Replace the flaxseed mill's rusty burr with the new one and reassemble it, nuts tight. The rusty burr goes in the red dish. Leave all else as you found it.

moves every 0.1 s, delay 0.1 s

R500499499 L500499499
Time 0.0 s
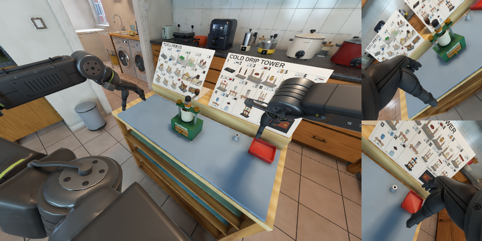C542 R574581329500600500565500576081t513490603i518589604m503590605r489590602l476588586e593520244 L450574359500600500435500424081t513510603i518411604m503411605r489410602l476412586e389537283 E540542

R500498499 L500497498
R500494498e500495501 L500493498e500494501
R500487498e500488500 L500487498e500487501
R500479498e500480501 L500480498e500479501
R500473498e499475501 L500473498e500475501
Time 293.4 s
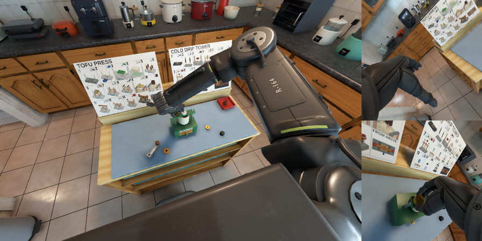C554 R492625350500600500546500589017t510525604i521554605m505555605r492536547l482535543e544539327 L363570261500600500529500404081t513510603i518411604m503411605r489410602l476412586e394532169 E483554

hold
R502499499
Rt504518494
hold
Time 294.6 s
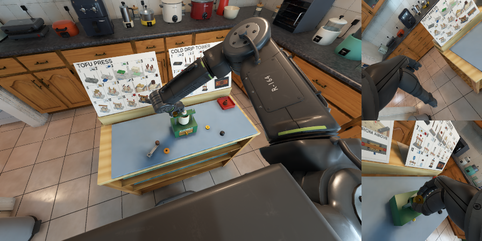C554 R492625350500600500555500584023t518522604i520557606m505559605r492536547l482535543e540536326 L363570261500600500529500404081t513510603i518411604m503411605r489410602l476412586e394532169 E483554

Rt496496501i500504500r500498506l500498504
Rm501500500
Rt498499500r500500503
Rr500500502l500500501e497497499
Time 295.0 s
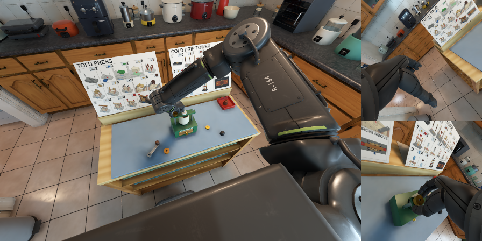C554 R492625350500600500555500584032t514517605i520562606m505561605r492534553l482533547e540536326 L363570261500600500529500404081t513510603i518411604m503411605r489410602l476412586e394532169 E483554

R501492499r500500502l500500501e493486496
R501480499e493475493
R502466500l501500502e499467491
R502456499e505464489
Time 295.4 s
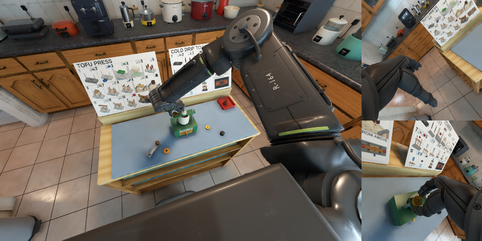C554 R492621350500600500555500584032t513517605i520562606m506561605r492534555l482533548e538532325 L363570261500600500529500404081t513510603i518411604m503411605r489410602l476412586e394532168 E483554

R514456501500497500500e518463488
R534462503500491500500l500500501e538466488
R556474505500485500500e562472488
R573486506499480500500e584487488
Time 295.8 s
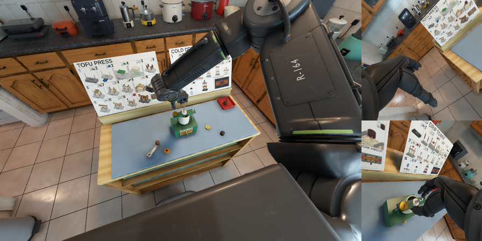C554 R498608351500600500550500587032t513517605i520562606m506561605r492534555l482533550e544519321 L363570261500600500529500404081t513510603i518411604m503411605r489410602l476412586e394532169 E483554

R581497506499477500500e604513485
R583507506499474500500e618539477
R578522505500472500500e616561467
R569539504501470500500e601573459
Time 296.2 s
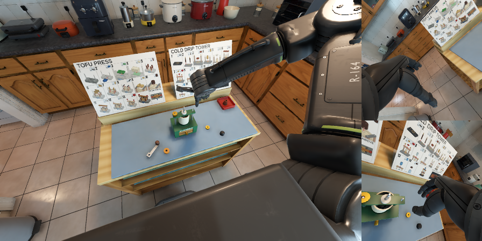C554 R523607353499600499524501597032t513517605i520562606m506561605r492534555l482533550e576520316 L363570261500600500529500404081t513510603i518411604m503411605r489410602l476412586e394532169 E483554

R555556503501469500500e574573460
R538569502501471499500e545566471 Le499500501
R522578501501473499500e521557485 Le499500501
R510582500501475500500e505552495
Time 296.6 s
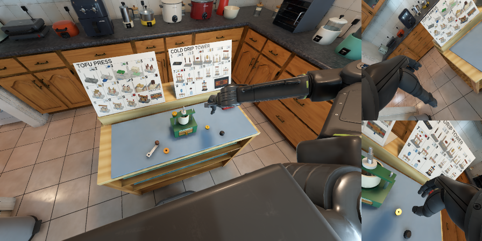C554 R540625354500600499490501599032t513517605i520562606m506561605r492534555l482533550e603544304 L362570261500600500529500404081t513510603i518411604m503411605r489410602l476412586e393532169 E483554

R504578499501477501500
R502566498500481501500
R500546498500487501500
R500525498
